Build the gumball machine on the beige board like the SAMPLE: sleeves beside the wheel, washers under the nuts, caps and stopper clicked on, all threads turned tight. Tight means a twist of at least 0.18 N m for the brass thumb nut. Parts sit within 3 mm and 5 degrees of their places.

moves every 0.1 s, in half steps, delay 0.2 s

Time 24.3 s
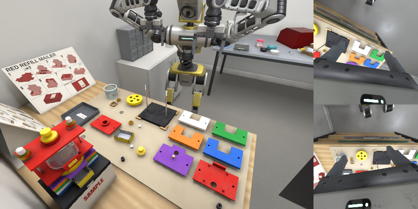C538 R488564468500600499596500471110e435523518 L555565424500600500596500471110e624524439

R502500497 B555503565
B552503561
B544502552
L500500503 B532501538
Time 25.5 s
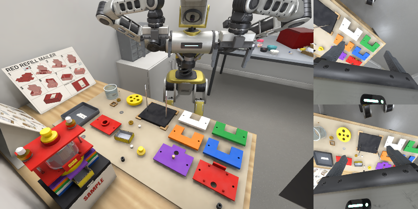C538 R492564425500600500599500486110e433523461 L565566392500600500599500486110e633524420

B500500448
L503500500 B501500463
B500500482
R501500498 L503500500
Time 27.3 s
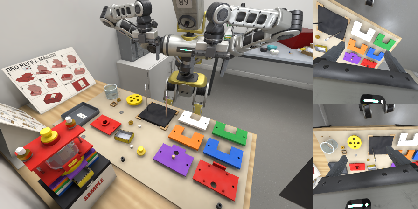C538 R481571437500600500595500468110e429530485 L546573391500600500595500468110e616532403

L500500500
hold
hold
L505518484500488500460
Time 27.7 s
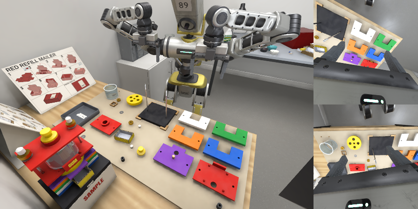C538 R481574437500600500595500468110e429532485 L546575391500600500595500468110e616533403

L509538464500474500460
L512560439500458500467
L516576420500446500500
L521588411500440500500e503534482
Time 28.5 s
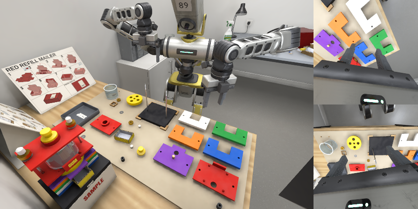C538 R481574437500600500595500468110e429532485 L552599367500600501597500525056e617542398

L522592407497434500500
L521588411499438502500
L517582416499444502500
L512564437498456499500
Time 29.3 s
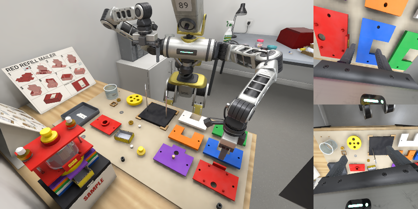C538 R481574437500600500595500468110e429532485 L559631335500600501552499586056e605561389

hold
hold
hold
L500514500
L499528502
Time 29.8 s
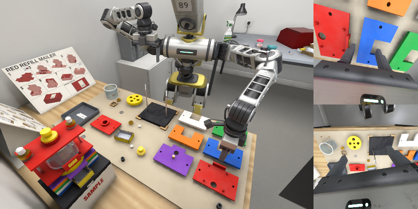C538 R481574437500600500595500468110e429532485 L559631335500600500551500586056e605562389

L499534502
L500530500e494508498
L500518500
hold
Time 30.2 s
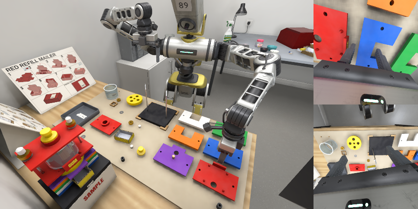C538 R481574437500600500595500468110e429532485 L559637335500600500551500586056e604564388

hold
L500500500500500500478
hold
hold
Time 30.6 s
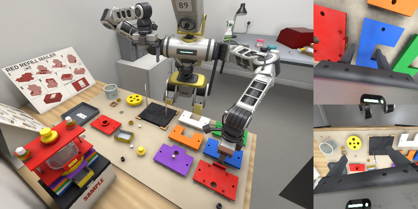C538 R481574437500600500595500468110e429532485 L559638335500600500551500586053e604565388

hold
L500500500500500500492
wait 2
L500478500
L495452504
L473430523
L450422545
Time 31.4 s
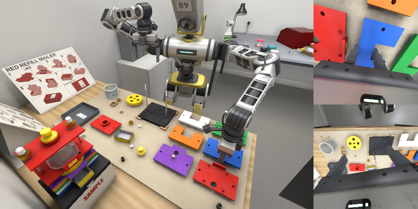C538 R481574437500600500595500468110e429532485 L559637335500600500551500586039e604564389

L432420559
L423424568
L421426571
L421426571e459450515
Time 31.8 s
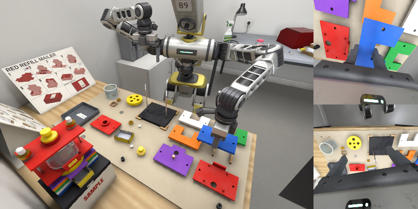C538 R481574437500600500595500468110e429532485 L550621343500600500551500586039e603555390

L419426570
L421426571
L421428571
L419428570
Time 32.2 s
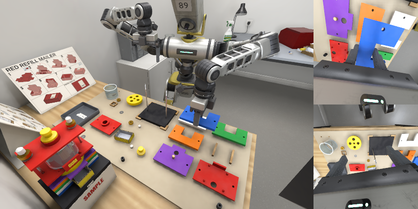C538 R481574437500600500595500468110e429532485 L533605358500600500551500586039e595545393

L416434570
L413448575
L409476580e423480533
L408498581
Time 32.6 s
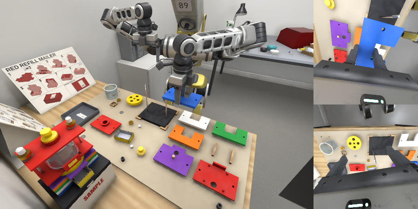C538 R481574437500600500595500468110e429532485 L515590373500600500551500586039e583537398

L414510576
L425514564
L451520543
L475524521
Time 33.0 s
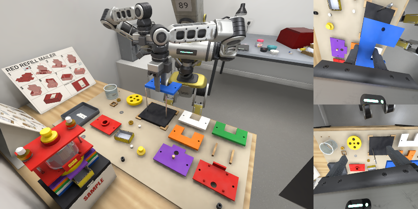C538 R481574437500600500595500468110e429532485 L496587390500600500551500586039e566535405

L492516507
L499506502
hold
hold
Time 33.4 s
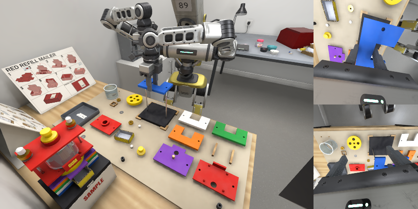C538 R481574437500600500595500468110e429532485 L489591396500600500551500586039e560537407

L500502500
L499506502
L499514502
L500524500
L501528498
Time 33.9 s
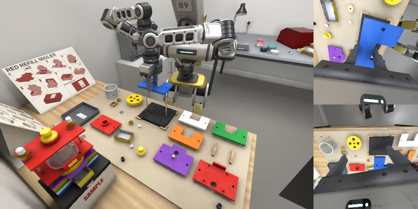C538 R481574437500600500595500468110e429532485 L489592396500600500551500586039e560537407

L500528500
L500526500
L500524500
L500516500
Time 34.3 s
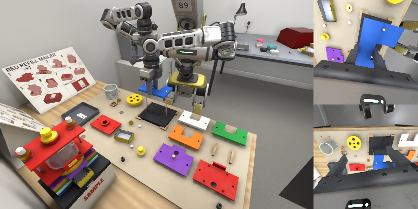C538 R481574437500600500595500468110e429532485 L489598396500600500551500586039e560539406

hold
hold
hold
L500522500
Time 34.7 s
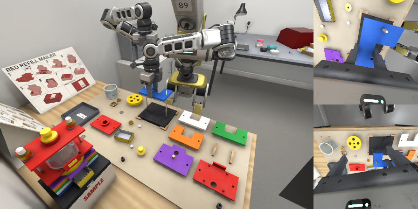C538 R481574437500600500595500468110e429532485 L489601396500600500551500586039e560541405

L500548500
L500572500e496524489
L500582500e493528490
L500588500
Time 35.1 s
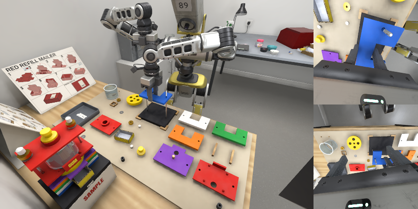C538 R481574437500600500595500468110e429532485 L489608396500600500551500586039e560543404

L501588498
L501582498
L500572500
L499554502
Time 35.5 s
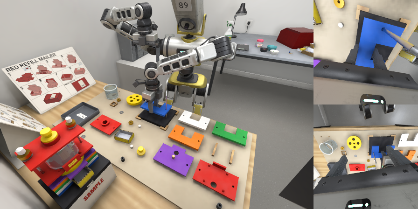C538 R481574437500600500595500468110e429532485 L489627396500600500551500586039e558550402

L500534500
L500516500
hold
hold
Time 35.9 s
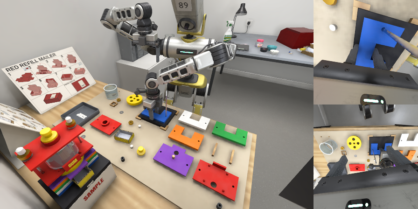C538 R481574437500600500595500468110e429532485 L489637396500600500551500586039e556557400

L500500500502500501513
hold
hold
hold
L500496500
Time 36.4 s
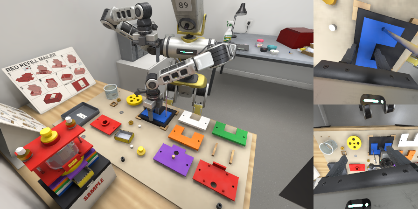C538 R481574437500600500595500468110e429532485 L489637396499600501551500586052e557557400

L500476500
L500448500
L500414500
L500388500
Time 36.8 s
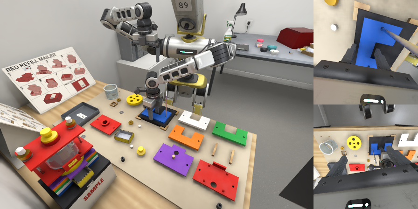C538 R481574437500600500595500468110e429532485 L489634396499600501551500586052e557556400

L501372498e515436521
L512378497500500500504
L551434488
L592498476
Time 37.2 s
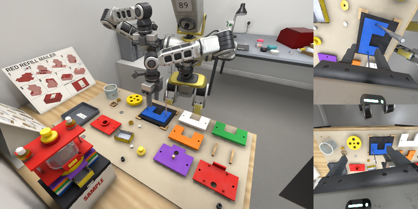C538 R481574437500600500595500468110e429532485 L489610396499600501551500586054e560545403

L615540468
L620556469500500497500
L619560471e601508477
L616560471e599512483
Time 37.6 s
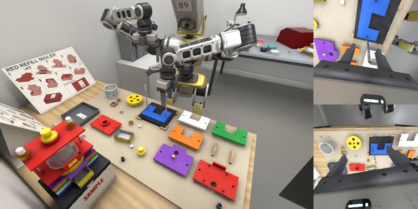C538 R481574437500600500595500468110e429532485 L508609391499600500551500586056e576539398

L609562473e593518489
L595564476e576524491
L561558485
L528548493
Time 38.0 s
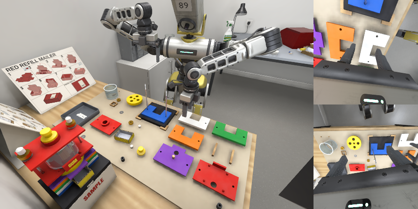C538 R481574437500600500595500468110e429532485 L533623385500600500551500586056e598542395

L508528499
hold
hold
L501514498
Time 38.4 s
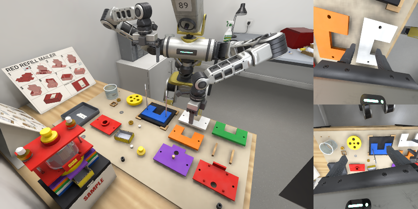C538 R481574437500600500595500468110e429532485 L538631384500600500551500586056e604547393

L501530498
L500538500
L498532499
L500518500
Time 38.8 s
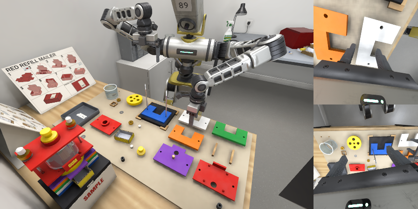C538 R481574437500600500595500468110e429532485 L539635383500600500551499586056e603548392

hold
hold
L500500500500500500478
hold
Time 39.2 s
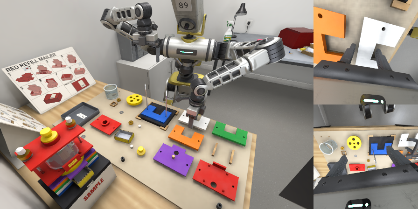C538 R481574437500600500595500468110e429532485 L539638383500600500551500586056e602550392

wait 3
L500500500500500500492
hold
hold
L500474500
L497444500
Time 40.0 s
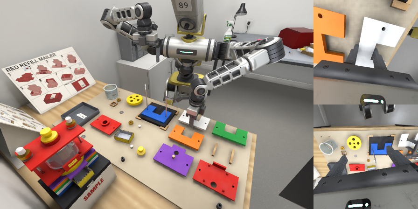C538 R481574437500600500595500468110e429532485 L539638383500600500551500586039e602550392

L489408502e509454519
L481384506e502446524
L472368507e495444526
L471366509e490448527
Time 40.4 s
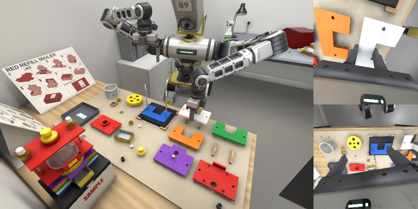C538 R481574437500600500595500468110e429532485 L537624384500600500551500586039e604545394

L470364507e484450528
L466372510e473456527
L435408517e440466521
L401450524e405482514
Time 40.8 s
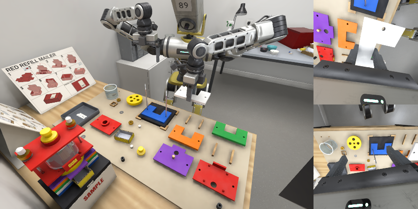C538 R481574437500600500595500468110e429532485 L531595385500600500551500586039e602534400

L376488530e382498512
L369510533e375512518
L377518532
L393518528
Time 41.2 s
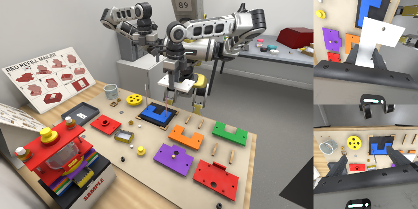C538 R481574437500600500595500468110e429532485 L509586391501600501551499586039e583529403

L425524517
L460528508
L486518502
L496506499
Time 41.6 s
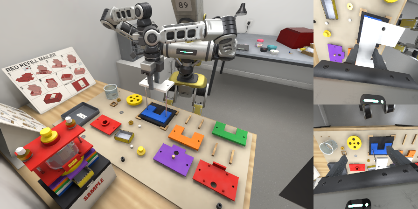C538 R481574437500600500595500468110e429532485 L490590396501600501551499586039e562535408

hold
hold
L501504498
L501510498
L501518498
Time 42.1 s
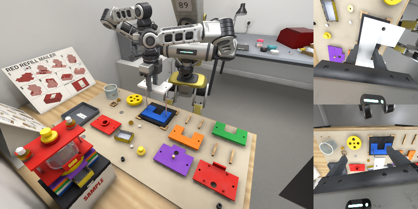C538 R481574437500600500595500468110e429532485 L489592396500600500551500586039e560536408

L501524498
L500528500
L500528500
L500528500
